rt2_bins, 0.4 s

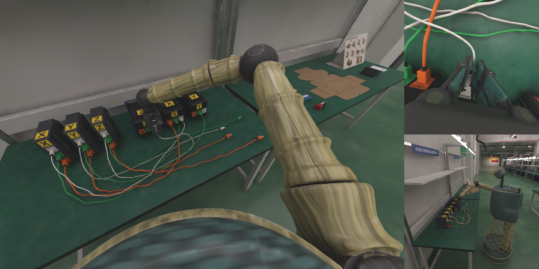R 745 163 71, 3 1 -100, -34 94 0, 12. Base. Head -8 47. Camera 129 -11 679, 68 -9 -73, -14 -99 0

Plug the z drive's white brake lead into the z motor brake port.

0 128 127 127 128 128 128 255 128 128 128 128 128
